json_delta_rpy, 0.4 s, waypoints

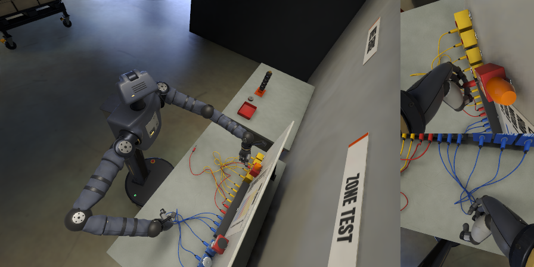R 354 -373 142, -38 67 -64, 68 -27 -68, 13, tips 17 27 106, 17 67 108, 6 43 74, -10 40 66, -21 39 60. L 743 45 213, 21 -79 -57, -14 -60 79, 3, tips 16 -34 106, 18 -58 108, 7 -45 63, -10 -43 56, -22 -42 51. Base. Camera 490 -572 1311, -9 57 -82, 95 30 11

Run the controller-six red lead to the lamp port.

{"right": {"position": {"x": 1.1, "y": -0.6, "z": -0.7}, "rotation": {"roll": 0.0, "pitch": 0.1, "yaw": 0.0}, "thumb": {"thumb_x": 0.0, "thumb_y": 0.1, "thumb_z": -0.1}, "index": {"index_x": -0.1, "index_y": -0.1, "index_z": -0.1}, "middle": {"middle_x": 0.0, "middle_y": 0.1, "middle_z": 0.2}, "ring": {"ring_x": -0.1, "ring_y": 0.0, "ring_z": -0.7}, "little": {"little_x": 0.2, "little_y": 0.0, "little_z": 0.0}}, "left": {"position": {"x": 17.1, "y": -7.1, "z": 2.3}, "rotation": {"roll": 0.0, "pitch": -0.4, "yaw": 0.0}, "grip": 0.00, "thumb": {"thumb_x": 3.4, "thumb_y": -16.9, "thumb_z": -9.1}, "index": {"index_x": 3.9, "index_y": 18.8, "index_z": -11.8}, "middle": {"middle_x": 0.0, "middle_y": 0.4, "middle_z": 0.4}, "ring": {"ring_x": -0.2, "ring_y": -0.3, "ring_z": -0.1}, "little": {"little_x": 0.6, "little_y": 0.4, "little_z": 0.4}}, "base": {"forward": 0.1, "left": 0.0, "turn_left": 0.0}}
